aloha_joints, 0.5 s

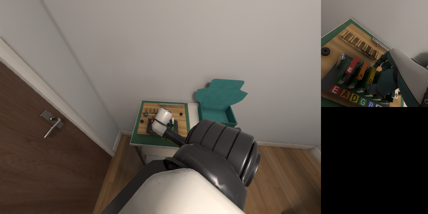R joints -17 22 118 -11 -78 63, 339 -385 102, 5 2 -100, 62 -78 2, 28, tips 15 16 125, 15 74 125, 6 45 62, -10 42 56, -22 42 51. Torso joints 456. Base. Head -47 49. Camera 41 -61 753, 44 -48 -76, -74 -68 0
[-0.298, 0.379, 2.053, -0.196, -1.362, 1.107, 0.29, 0.015, 0.016, 0.125, 0.015, 0.074, 0.125, 0.006, 0.045, 0.062, -0.010, 0.042, 0.056, -0.022, 0.042, 0.051, 0.456, 0.000, 0.000, 0.000, -0.827, 0.862]

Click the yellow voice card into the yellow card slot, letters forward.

[-0.294, 0.360, 1.990, -0.210, -1.307, 1.108, 0.14, 0.016, 0.032, 0.122, 0.016, 0.059, 0.122, 0.006, 0.045, 0.062, -0.010, 0.042, 0.057, -0.021, 0.041, 0.052, 0.456, 0.000, 0.000, 0.000, -0.827, 0.861]
